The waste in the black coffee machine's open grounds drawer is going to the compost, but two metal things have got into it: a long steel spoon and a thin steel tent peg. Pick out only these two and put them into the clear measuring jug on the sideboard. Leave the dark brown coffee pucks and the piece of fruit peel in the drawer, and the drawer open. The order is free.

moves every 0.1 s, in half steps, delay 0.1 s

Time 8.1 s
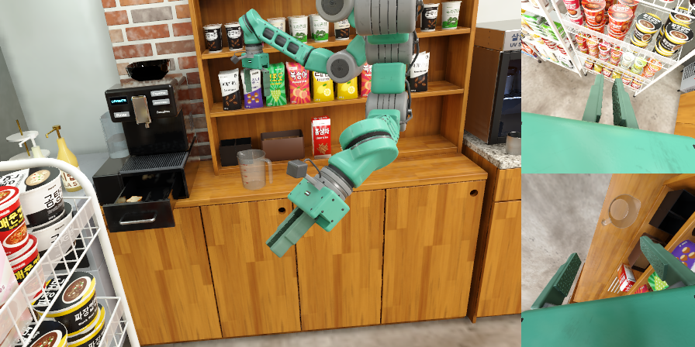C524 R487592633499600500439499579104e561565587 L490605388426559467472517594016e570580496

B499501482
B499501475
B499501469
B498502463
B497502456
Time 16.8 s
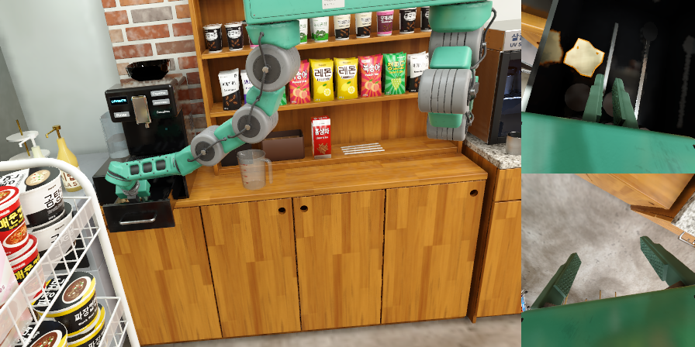C524 R661624592500600501577499564104e617597515 L365682601499577564600499503016e452604530

L499524515
L501516506
hold
hold
hold
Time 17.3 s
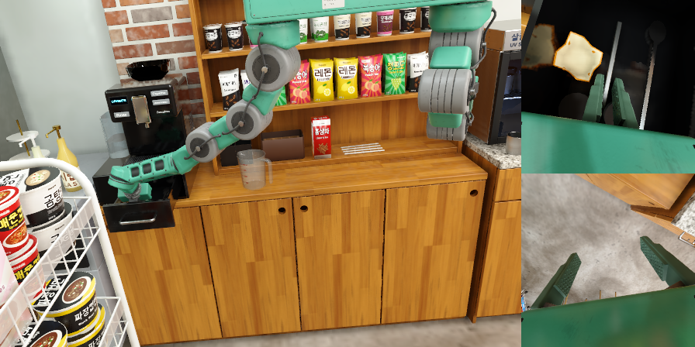C524 R661624591500600501577499564104e617597515 L365686604498577564600500503016e448602533

hold
L502504500500500500484
hold
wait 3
L502502500
hold
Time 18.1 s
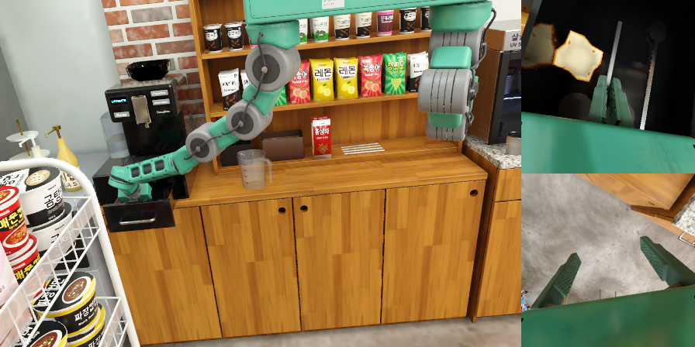C524 R661624592500600501577499564104e617597515 L365686604498577564600500503008e448602533

hold
hold
hold
L500496500
L500486500
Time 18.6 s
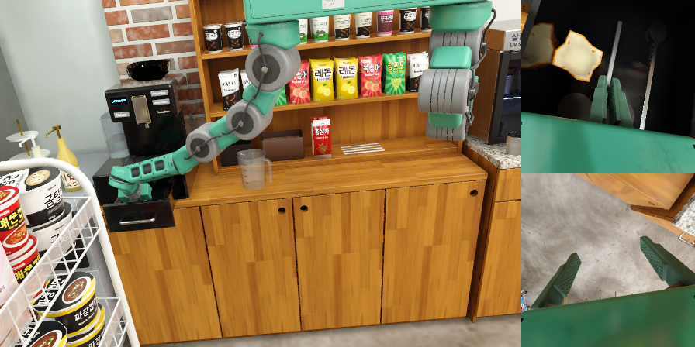C524 R661624592500600501577499564104e617597515 L365686604498577564600500503007e448602533

L499466494
L497442484
L499424472
L501410465
L512414469501504506500
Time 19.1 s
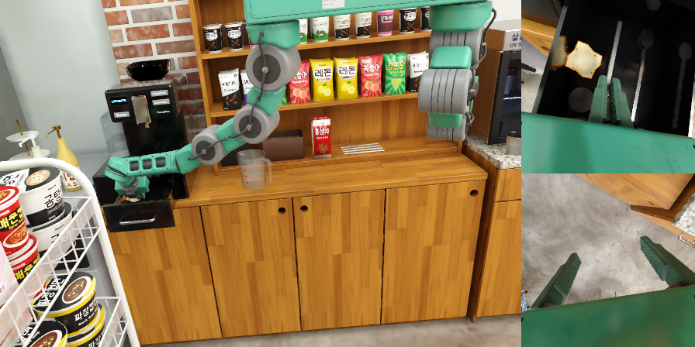C524 R661624591500600501577499564104e617597515 L365675601498577564600500503007e453604530

L529426480501510514500e553524479
L547444493500514522500e568534481
L560456503499516529500
L565464508498518533500
L565468510496518533500
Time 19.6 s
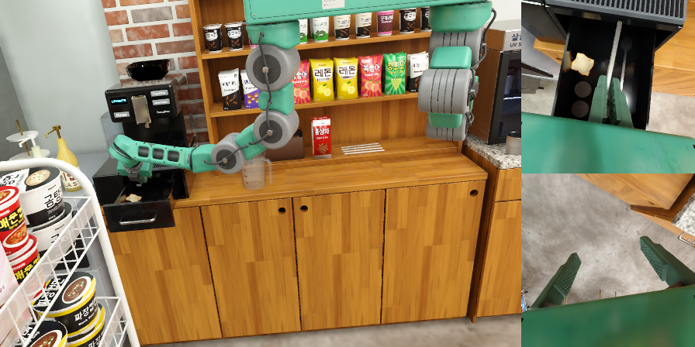C524 R661624591500600501577499564104e617597515 L374657596491576564599516495007e469610524

L565470512494518534500
L564470514492518534500
L566472514492518534500
L564472516490518534500
L563474518488518533500
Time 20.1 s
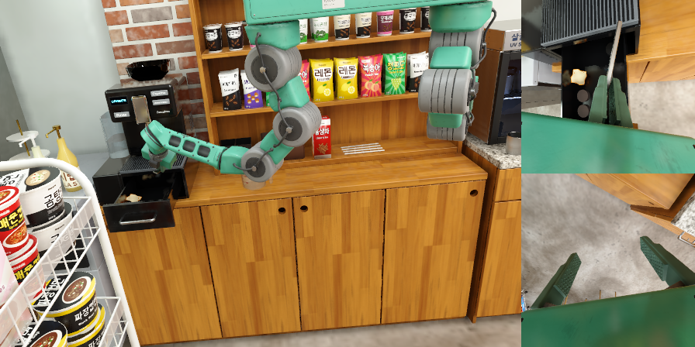C524 R661624592500600501577499564104e617597515 L392648599477575562586546478007e490616518

L563472520488518533500
L563474522486516531500
L563478522484516532500
L562478525484516532500
L562478527481516530500
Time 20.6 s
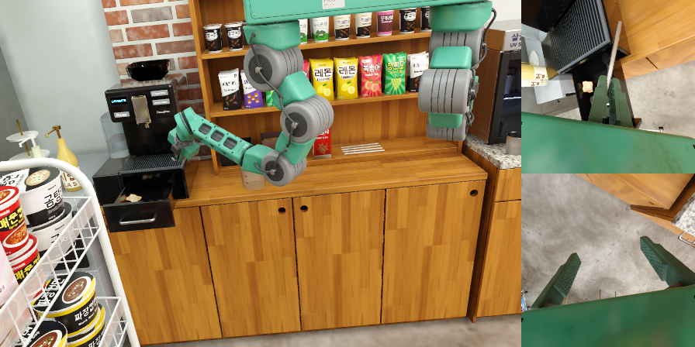C524 R661624591500600501577499564104e617597515 L409641604463573557564565458007e504616510

L563478529479516529500
L563480531479516529500
L563482532479516529500
L564482534477514527500
L562482535474514523500
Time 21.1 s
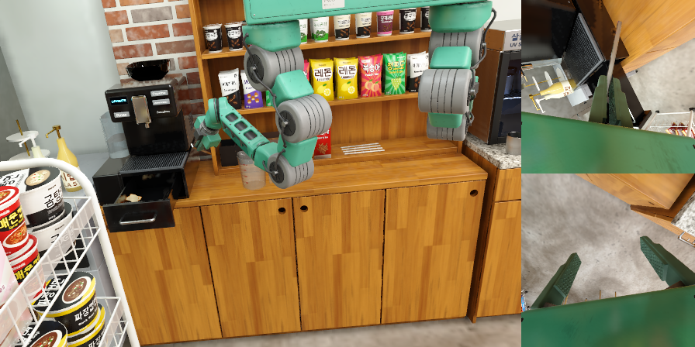C524 R661624591500600501577499564104e617597515 L426636612451571550537569438007e507616504

L562482537472516524500
L563486539472516522500
L563486541471514520500
L563488543469514518500
L564488545469514518500
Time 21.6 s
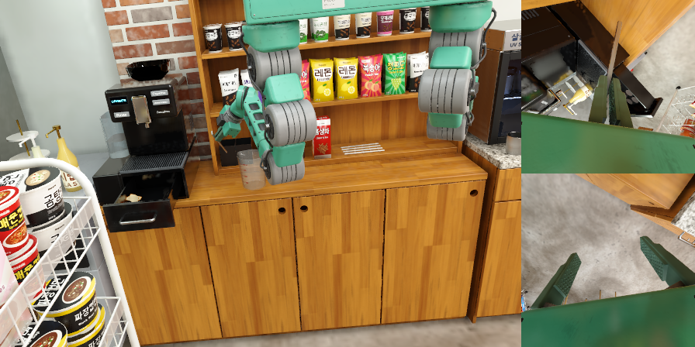C524 R661624591500600501577499564104e617597515 L443631622441571539513556418007e502615510

L564488547469514516500
L564490549469516516500
L565490551466516515500
L563492551466514513500
L554492545473512509500
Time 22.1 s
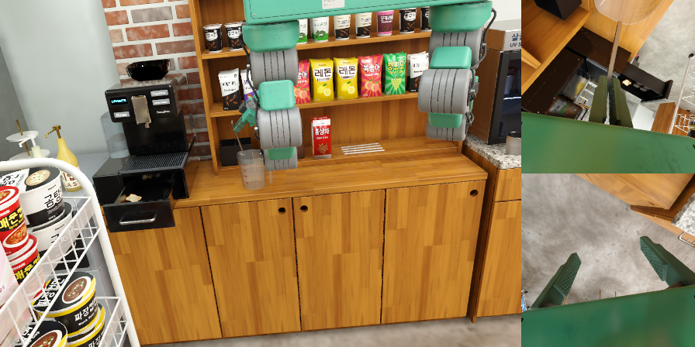C524 R661624591500600501577499564104e617597515 L460628635434571526493529404007e502613528

L539494531481510506500
L521498516488506502500
L509500506
hold
L500500500500500500500
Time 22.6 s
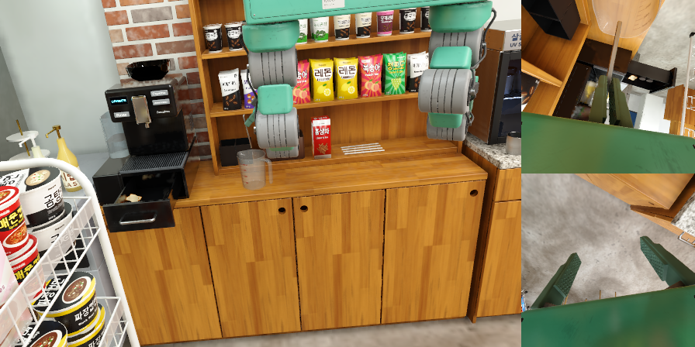C524 R661624592500600501577499564104e617597515 L469627642432571519485513402007e504609539

hold
L498510502498502498500
L501530506493506495500
L502558510488510490500
L503584516483514485500
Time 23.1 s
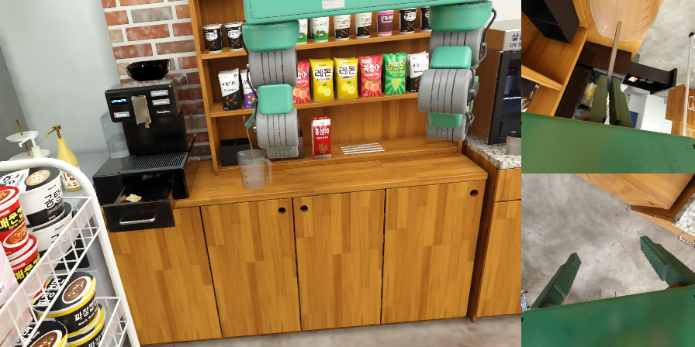C524 R661624591500600501577499564104e617597515 L469630642434572519483510402007e504609540

L501602516482516479500
L501606514485514474500
L498604509486508470500
L495596505490504469500
L497582505493500475500e486508513
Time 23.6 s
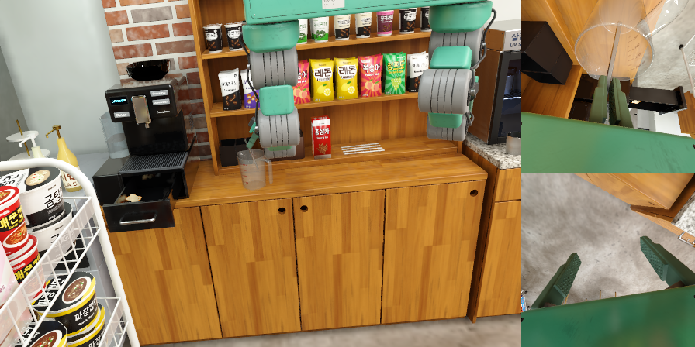C524 R661624591500600501577499564104e617597515 L469656646451586513473500404007e501610543

L498564500497500484500e491510508
L502544500498500492500e496508503
L502526500499500496500
L500514500
L500506500
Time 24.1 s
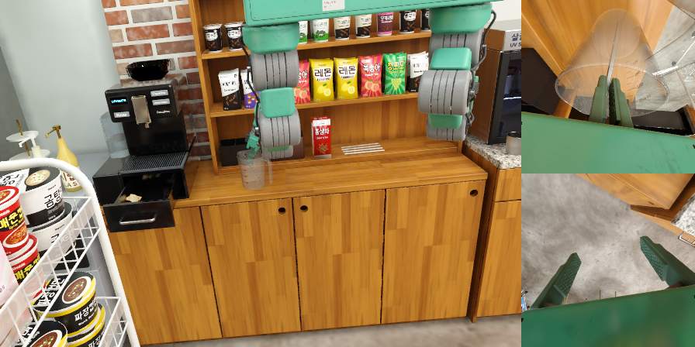C524 R662624591500600501577499564104e617597515 L469671646464593510473500404007e499612546

hold
hold
hold
L500498500500500500510
hold
L500500500
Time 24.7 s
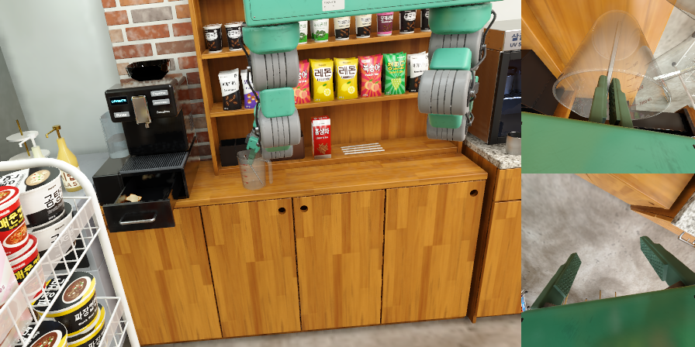C524 R661624591500600501577499564104e617597516 L469672646464593510473500404007e499612546

hold
hold
hold
L500490500500500502500
L502474500501500504500
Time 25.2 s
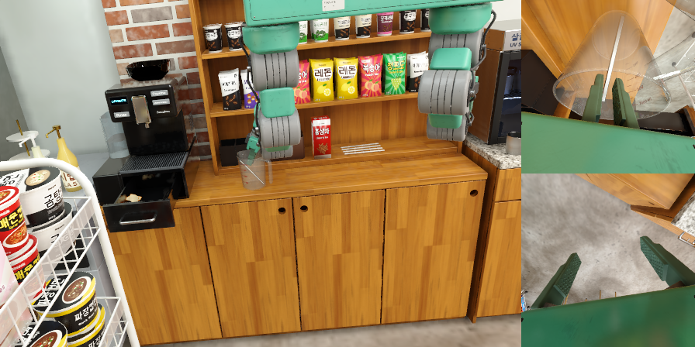C524 R661624591500600501577499564104e617597516 L469672646464593510473500404017e499612546

L506450499503500507500
L507428497504500509500
L496428491508494511500
L476444482516486509500
L460464473522482508500
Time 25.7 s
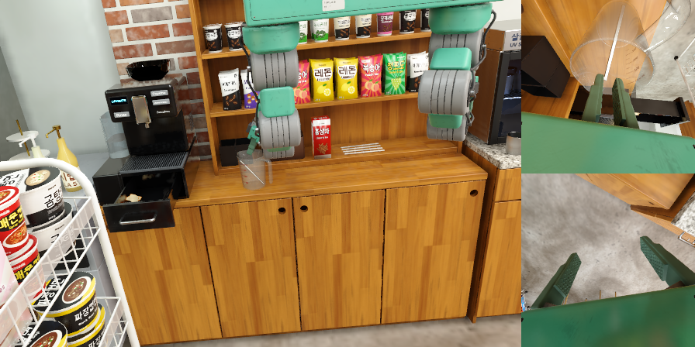C524 R662624592500600501577499564104e617597516 L470658646458590513475502403017e500611543

L449476467527478505500
L443484466531476504500
L441486467531476502500
L445488468530478498500
L445488468532478496500
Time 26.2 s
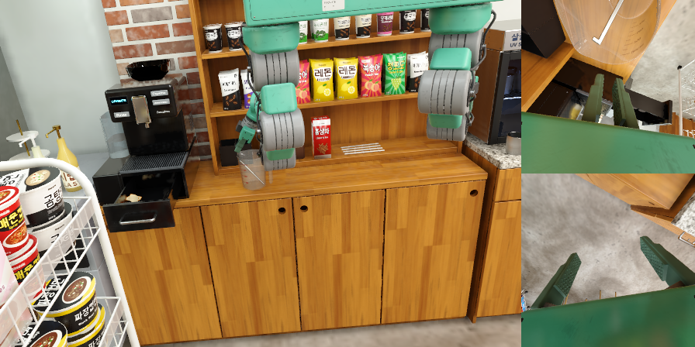C524 R661624591500600501577499564104e617597516 L456651637450583526494526404017e500615528

L445492468533480493500
L447492468533480492500
L447494470532480488500
L448494471530482486500
L447496470529482484500
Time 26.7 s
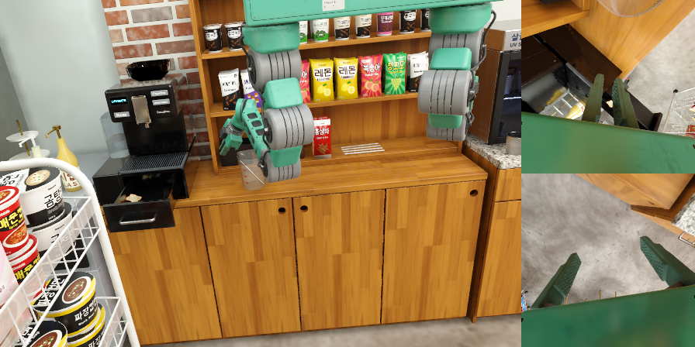C524 R661624591500600501577499564104e617597516 L442649629450577540515553417017e501617514

L449498467529482480500
L451500469526484479500
L449500469524484477500
L449502469523482473500
L451504469521482471500
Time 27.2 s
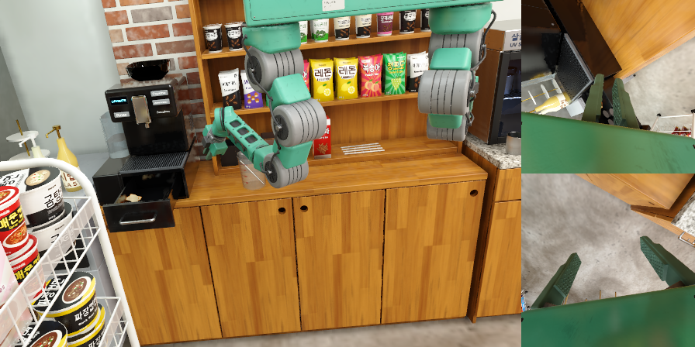C524 R661624591500600501577499564104e617597516 L428648620457574552538567437017e504617508

L451506469519482470500
L451506469515482471500
L451508467512482469500
L451510467510482467500
L451512467506482466500
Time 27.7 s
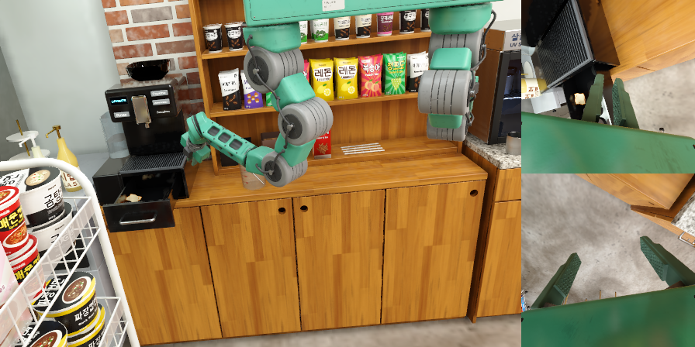C524 R661624591500600501577499564104e617597516 L415650612468575558566561456017e503617511

L451512467504480467500
L451514467502480467500
L453518466500480467500
L451518467496478468500
L450518465492478469500
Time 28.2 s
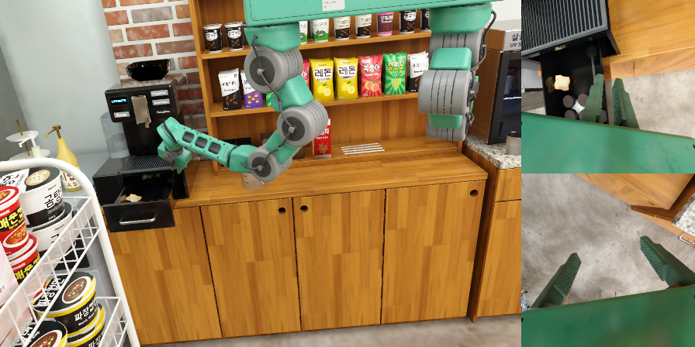C524 R661624591500600501577499564104e617597516 L401654603483581556588538472017e492615518

L450520465490476469500
L450522465488476472500
L450524465489476474500
L451528469487476476500
L462540483488480482500
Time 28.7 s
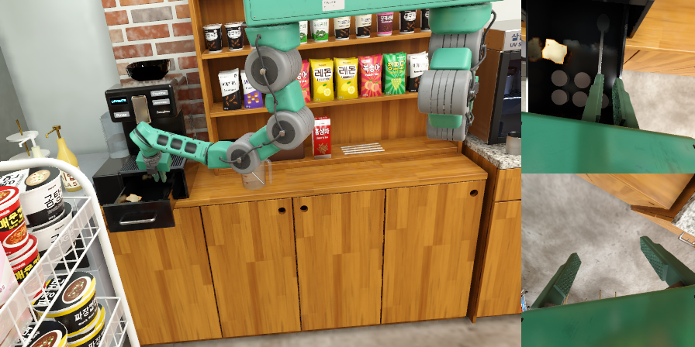C524 R661624592500600501577499564104e617597516 L388659593495588547599510491017e477609524

L476556505492488489500
L493562518
L500550518
L498530513
L500516508
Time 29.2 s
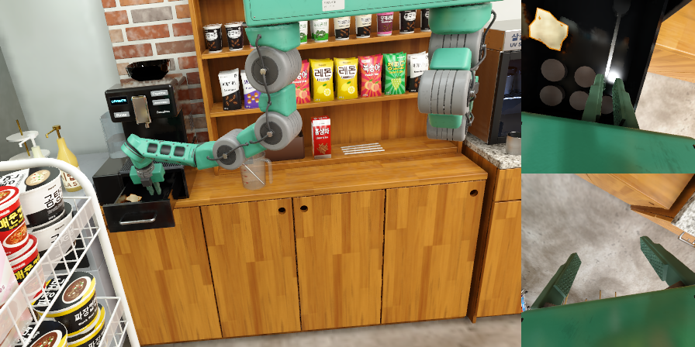C524 R662624592500600501577499564104e617597516 L382672594500591541600500501017e468608528

L501506504500500500500
hold
hold
L499510506
L500522512
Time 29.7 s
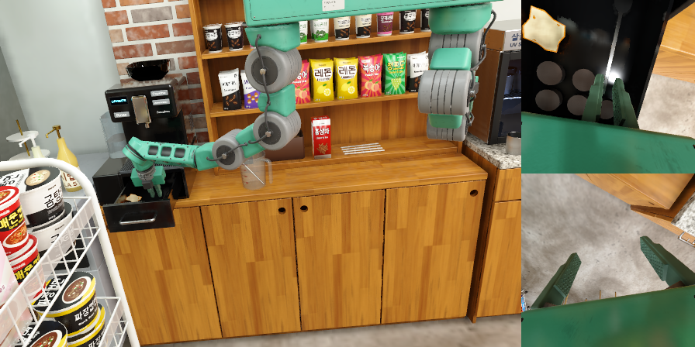C524 R661624591500600501577499564104e617597516 L382675595500591541600500501017e467608529

L504536520500498500500
L502546522
L502546520
L501534516
L500524508
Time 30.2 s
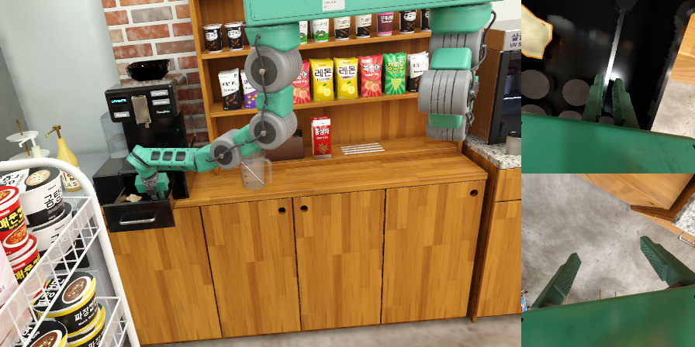C524 R661624592500600501577499564104e617597516 L383684599500591541600499502017e465608531

L500514502
L500506500
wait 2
L502504500500500500492
L502504500500500500492
L502504500500500500484
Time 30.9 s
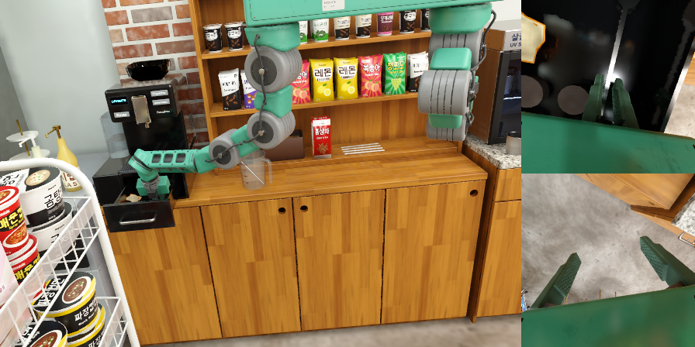C524 R661624591500600501577499564104e617597516 L382687601499591541600500502017e465609532

hold
hold
hold
hold
hold
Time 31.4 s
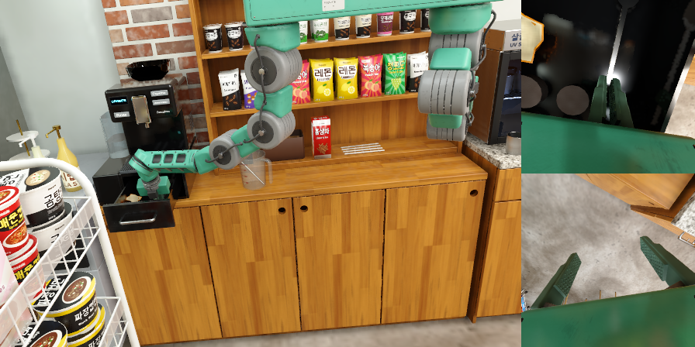C524 R661624592500600501577499564104e617597516 L383688601499591541600500502007e465609532

hold
hold
L500496500
L500488500
L500470490
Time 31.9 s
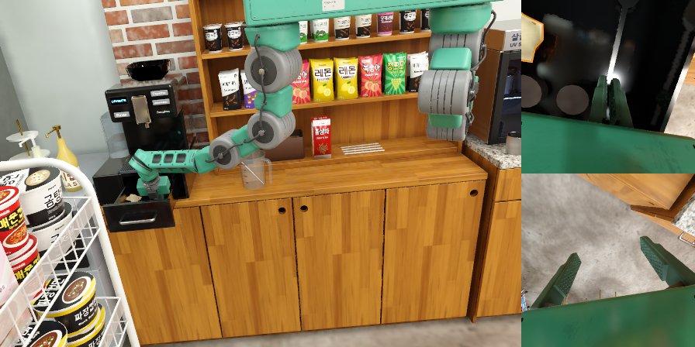C524 R661624591500600501577499564104e617597516 L383687600499591541600500502007e465609532

L499452474
L499438453
L500430439
L504426446500502500500
L510420469503506504500
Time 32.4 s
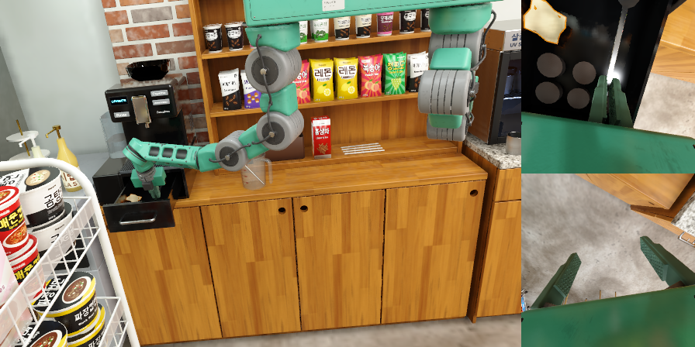C524 R661624591500600501577499564104e617597516 L383672590499591541600501502007e470609527

L522424498504514509500
L536436519505522517500
L547448534508526521500
L551456541509528525500
L549458541507528527500
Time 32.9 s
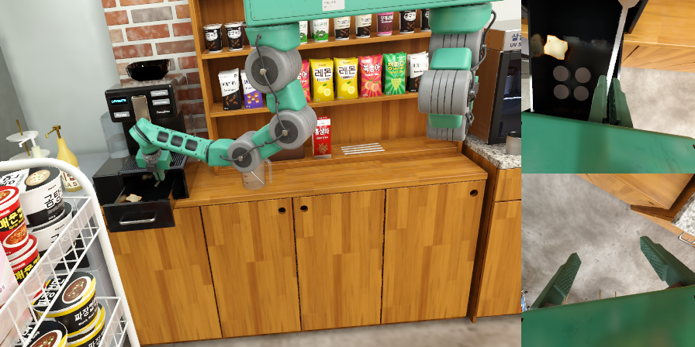C524 R662624592500600501577499564104e617597515 L391655592493589546598515485007e479609523

L546458540507528527500
L546460540505528527500
L546462540504526530500
L546464538504524530500
L546466538502524530500
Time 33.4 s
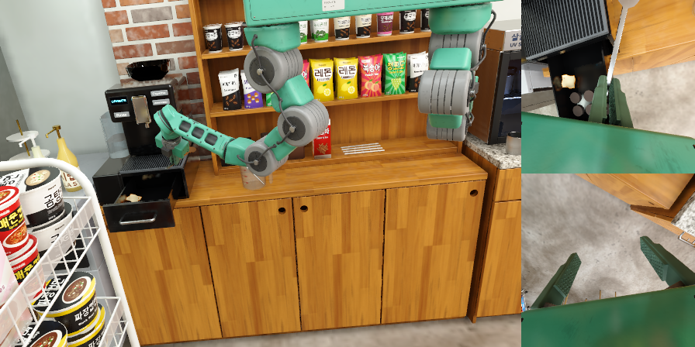C524 R661624592500600501577499564104e617597515 L404644603482583553583541463007e492611519

L546468536500522531500
L546468536498522531500
L544470536496522531500
L544470536496522533500
L543472534494520534500
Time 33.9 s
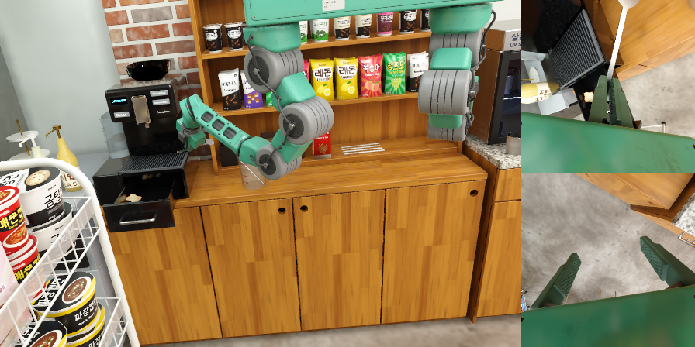C524 R661624591500600501577499564104e617597515 L416635613470577556558562447007e500613514

L543474534492518532500
L543474534492518532500
L543476534490518533500
L543480532486518531500
L543480532483518530500
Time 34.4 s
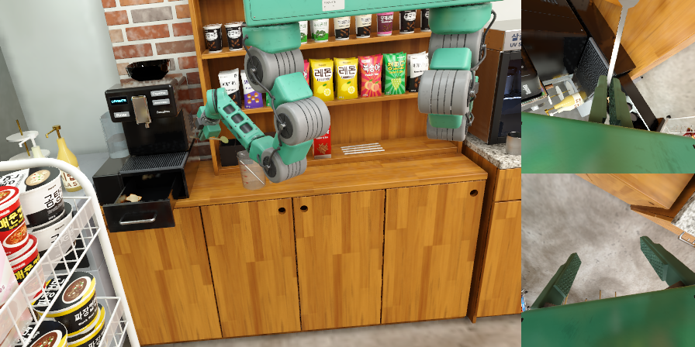C524 R661624591500600501577499564104e617597516 L428629622457570556527570434007e503614510

L543480532481516528500
L545482532479516527500
L545482532476516525500
L545484532474516525500
L547486532474516523500
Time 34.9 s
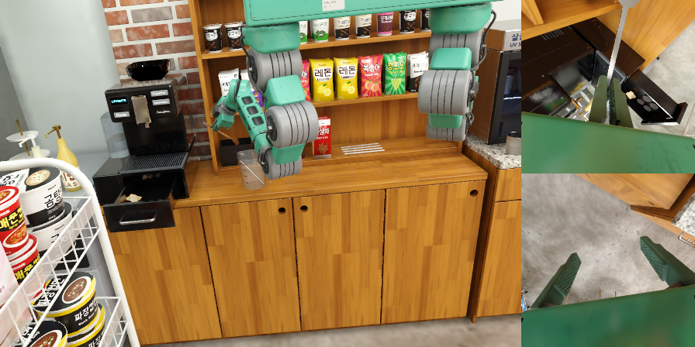C524 R661624591500600501577499564104e617597515 L440624631447569550499558419007e501614514

L547488530474516521500
L545488530472516522500
L545490530472516522500
L545492532471516520500
L545494530471516518500
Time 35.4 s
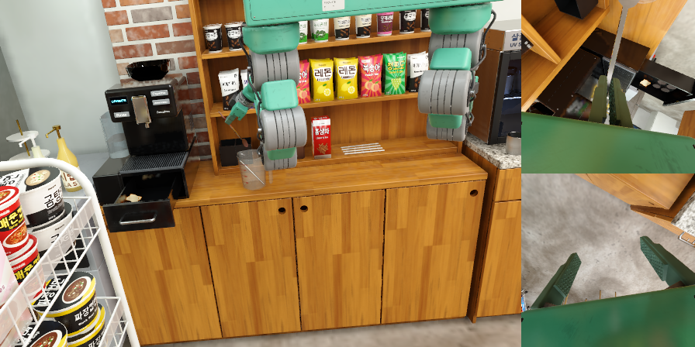C524 R661624592500600501577499564104e617597515 L453621639439568541476533409007e500612524

L539494525474514515500
L528494517482510510500
L516496511489504506500
hold
hold
